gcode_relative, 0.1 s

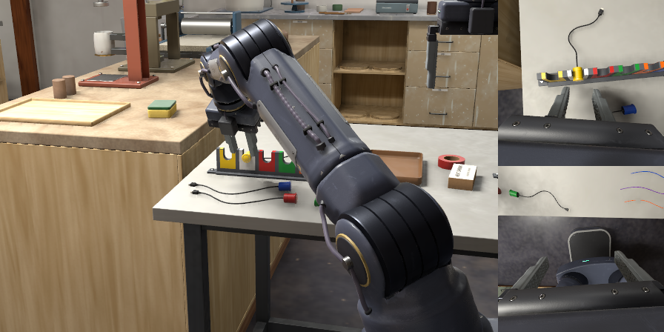R 370 73 285, 0 0 -100, 0 -100 0, 110. L 657 485 76, 46 -10 -89, -28 -96 -4, 38. Camera -655 262 476, 94 15 -31, 15 -99 -1

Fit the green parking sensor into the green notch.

T2 G91 G1 X-4.2 Y-1.6 Z3.7 A0.3 B1.0 C-3.1 S37.5
